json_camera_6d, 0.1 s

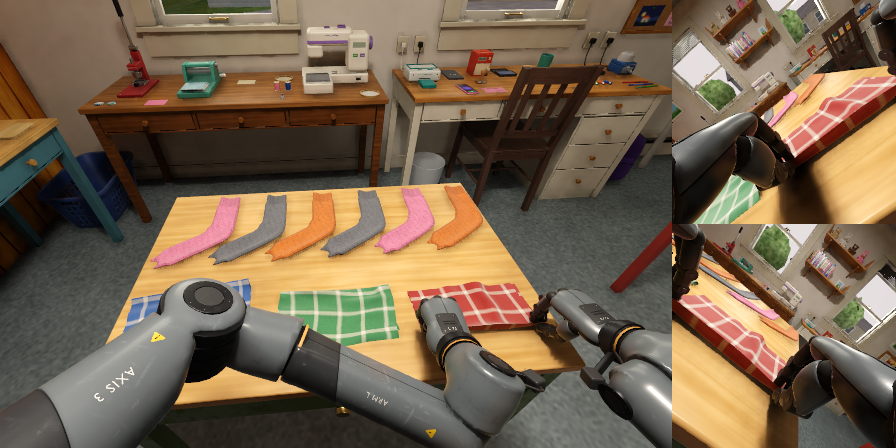R 402 191 615, -3 48 87, -13 -87 48, 0, tips 17 36 122, 24 52 125, 6 52 123, -13 42 60. L 191 199 602, -1 48 88, 4 88 -48, 0, tips 17 -38 123, 24 -54 125, 6 -53 124, -13 -41 60. Base. Head -5 41. Camera 687, 0 -75 -66
{"right": {"position": [0.402, 0.191, 0.615], "rotation": [-0.990, 0.101, -0.094, -0.134, -0.870, 0.475], "gripper": 0.000, "thumb": [0.017, 0.036, 0.122], "index": [0.024, 0.052, 0.125], "middle": [0.006, 0.052, 0.123], "ring": [-0.013, 0.042, 0.060]}, "left": {"position": [0.191, 0.199, 0.602], "rotation": [0.999, -0.031, 0.031, 0.042, 0.878, -0.476], "gripper": 0.000, "thumb": [0.017, -0.038, 0.123], "index": [0.024, -0.054, 0.125], "middle": [0.006, -0.053, 0.124], "ring": [-0.013, -0.041, 0.060]}, "base": [0.000, 0.000, 0.000], "head": [-0.089, 0.721]}

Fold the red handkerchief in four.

{"right": {"position": [0.404, 0.191, 0.615], "rotation": [-0.990, 0.104, -0.092, -0.136, -0.869, 0.475], "gripper": 0.026, "thumb": [0.016, 0.025, 0.123], "index": [0.026, 0.070, 0.125], "middle": [0.006, 0.069, 0.124], "ring": [-0.013, 0.040, 0.067]}, "left": {"position": [0.189, 0.200, 0.603], "rotation": [0.999, -0.029, 0.032, 0.041, 0.878, -0.477], "gripper": 0.027, "thumb": [0.017, -0.025, 0.123], "index": [0.026, -0.071, 0.125], "middle": [0.006, -0.069, 0.125], "ring": [-0.013, -0.040, 0.066]}, "base": [0.000, 0.000, 0.000], "head": [-0.089, 0.722]}
